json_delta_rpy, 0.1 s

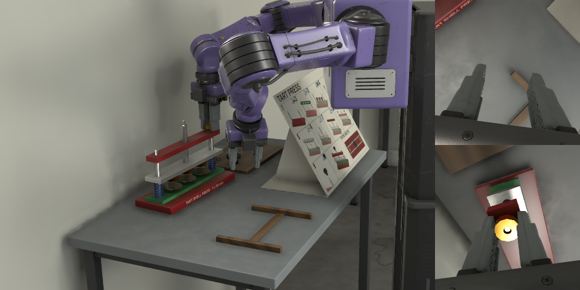R 440 -199 160, 0 0 -100, -80 60 0, 25. L 332 39 134, 9 -41 -91, -98 -22 0, 50. Base. Camera 234 1738 723, 9 -95 -30, -100 -8 -4

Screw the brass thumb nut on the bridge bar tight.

{"right": {"rotation": {"roll": 0.0, "pitch": 0.0, "yaw": -0.3}, "grip": 0.00}}
